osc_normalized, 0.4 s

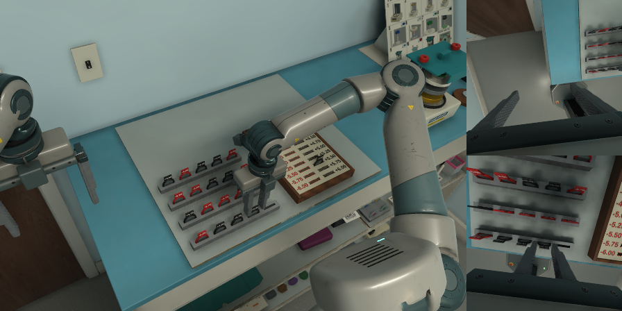R 468 -124 63, 0 0 -100, -1 -100 0, 36. L 501 319 327, 0 0 -100, 0 -100 0, 128. Base. Camera 21 271 917, 55 -38 -74, -52 -85 5

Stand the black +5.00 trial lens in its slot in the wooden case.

[0.001, 0.000, 0.002, -0.003, 0.004, 0.001, 1.00, 0.000, 0.000, 0.000, 0.000, 0.000, 0.000, -1.00, 0.000, 0.000, 0.000]
